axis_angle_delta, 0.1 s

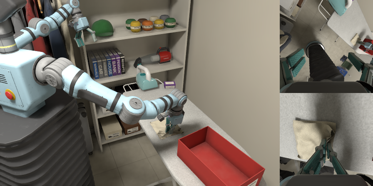R 322 -562 906, 15 15 -98, -68 -70 -21, 2. L 520 17 1235, -8 -34 -94, -12 -93 35, 120. Camera -481 -766 1624, 78 36 -52, 40 -92 -3

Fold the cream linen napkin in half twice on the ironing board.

right position: 0.1 0.2 -0.1; rotation: -0.71 0.70 -0.07 8.0; gripper: 0.3
left position: 0.0 0.0 0.0
